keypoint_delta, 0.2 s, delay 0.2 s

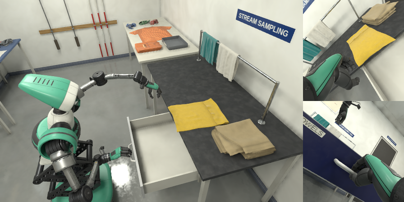R -247 1139 837, 80 57 20, 55 -82 15, 7, tips 16 41 123, 18 63 126, 4 63 126, -13 63 122, -28 57 110. L -32 877 1159, 5 100 1, -99 5 -12, 29, tips 15 -25 124, 21 -69 125, 4 -69 125, -12 -69 122, -27 -71 109. Base. Camera 1830, -4 62 78, 100 7 0

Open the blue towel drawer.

R493499498504494501496506499t505534480i501475489m501487494r501494498l500500500 L499499499505499501496500500t500500500i500500500m500500500r500501500l500500500 B509500499
